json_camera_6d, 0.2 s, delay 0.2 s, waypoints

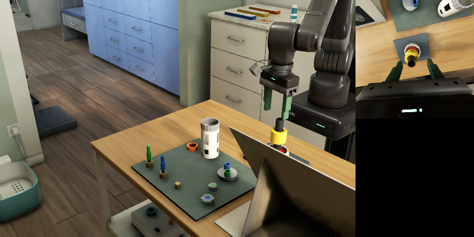R 293 -24 1141, 3 89 45, -51 -38 77, 63. Base. Camera 680, -3 -89 -45
{"arm": {"position": [0.293, -0.024, 1.141], "rotation": [-0.858, 0.253, -0.446, -0.512, -0.376, 0.772], "gripper": 0.063}, "base": [0.000, 0.000, 0.000]}

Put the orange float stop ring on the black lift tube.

{"arm": {"position": [0.258, -0.057, 1.137], "rotation": [-0.902, 0.235, -0.361, -0.429, -0.398, 0.811], "gripper": 0.063}, "base": [0.000, 0.000, 0.000]}
